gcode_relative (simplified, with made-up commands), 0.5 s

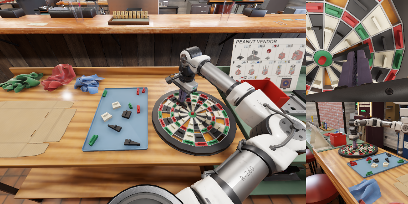R 720 -226 72, 0 1 -100, 91 42 0, 4. Base. Camera 251 -12 527, 71 -10 -69, -14 -99 0

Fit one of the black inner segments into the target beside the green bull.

G91 G1 X-5.0 Y-8.5 Z-3.4 A-0.1 B-0.2 C2.6 S0.3
